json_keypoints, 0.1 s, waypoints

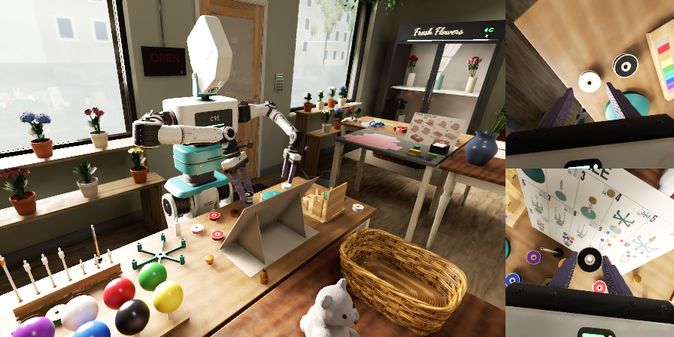R 431 -44 205, 35 15 -92, 40 -92 0, 53. L 222 454 60, -5 -14 -99, 92 -38 0, 72. Base. Camera 1174 -702 733, -68 63 -38, 67 74 3
{"right": {"points": [388.8, -62.7, 316.2, 416.3, -10.6, 205.4, 445.8, -77.9, 205.4]}, "left": {"points": [228.0, 470.8, 179.2, 264.0, 436.8, 60.6, 179.0, 472.1, 60.4]}, "base": [0.0, 0.0, 0.000]}

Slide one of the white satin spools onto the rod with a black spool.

{"right": {"points": [360.9, 26.4, 308.1, 385.7, 78.8, 197.7, 417.3, 19.6, 197.2]}, "left": {"points": [228.0, 470.7, 179.4, 264.1, 436.5, 60.9, 179.2, 472.1, 60.5]}, "base": [-0.3, 0.1, 0.000]}
